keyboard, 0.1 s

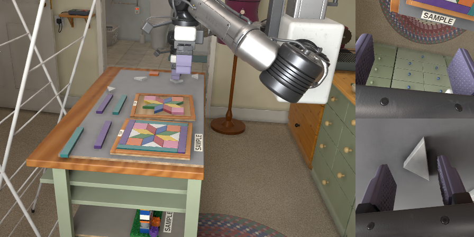R 17 514 1633, 0 100 0, 11 0 99, 54. L 27 263 943, 0 100 0, 2 0 100, 94. Base. Camera 1419, 2 41 91, 100 -5 0

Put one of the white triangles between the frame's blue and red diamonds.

R> f5 x13
